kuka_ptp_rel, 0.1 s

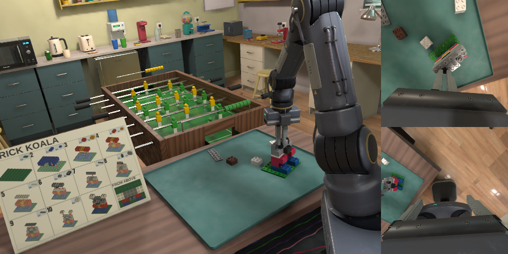R joints 92 -42 97 82 22 95 8, 376 -34 380, 0 0 -100, 0 -100 0, 110. L joints -23 17 -51 118 -8 43 -2, 349 349 128, 0 0 -100, 31 -95 0, 9. Torso joints 572. Base. Camera -637 341 642, 86 29 -41, 28 -96 -10

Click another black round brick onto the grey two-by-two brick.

L: PTP_REL {A1 0.52, A2 0.43, A3 0.25, A4 0.12, A5 0.37, A6 -0.54, A7 -0.38}
L: GRIP(7.4)
